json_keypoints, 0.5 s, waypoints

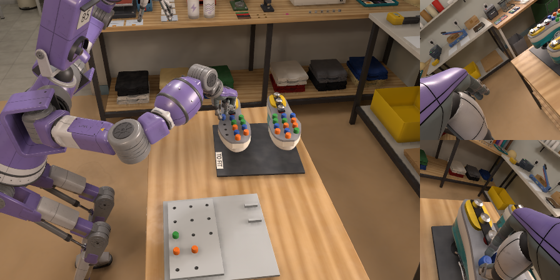R 640 -86 167, 3 2 -100, 74 67 4, 5, tips 15 32 124, 16 59 125, 7 45 63, -10 43 55. L 422 330 358, 0 0 -100, -100 0 0, 96, tips 15 12 123, 21 -106 124, 4 -106 125, -13 -107 122. Base. Camera 494 -1205 911, 7 79 -60, 100 -10 -1
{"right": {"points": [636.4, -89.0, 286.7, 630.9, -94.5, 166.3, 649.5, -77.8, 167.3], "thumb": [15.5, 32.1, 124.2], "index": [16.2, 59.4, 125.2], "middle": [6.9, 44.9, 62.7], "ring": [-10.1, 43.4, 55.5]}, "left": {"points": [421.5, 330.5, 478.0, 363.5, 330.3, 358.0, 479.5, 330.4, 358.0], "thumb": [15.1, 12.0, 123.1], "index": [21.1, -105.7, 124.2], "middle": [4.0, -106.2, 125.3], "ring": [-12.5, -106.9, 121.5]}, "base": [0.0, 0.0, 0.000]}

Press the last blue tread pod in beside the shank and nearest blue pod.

{"right": {"points": [636.4, -88.8, 280.1, 632.8, -92.6, 159.8, 647.6, -79.2, 160.6], "thumb": [17.8, 50.1, 118.2], "index": [19.1, 41.6, 118.4], "ring": [-10.1, 43.4, 55.4]}, "left": {"points": [421.5, 330.5, 478.0, 363.5, 330.4, 358.0, 479.5, 330.4, 358.0]}, "base": [0.0, 0.1, 0.000]}
